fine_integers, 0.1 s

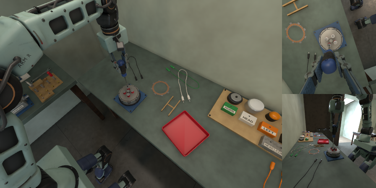R 555 133 254, 0 1 -100, -99 11 0, 32. Base. Camera 316 -253 689, 35 41 -84, 66 -75 -9
55457,13324,25403,-20901,23409,81,3164,0,0,0

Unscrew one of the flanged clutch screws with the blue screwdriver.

55457,13324,25203,-26032,17552,91,114,1,-2,-3
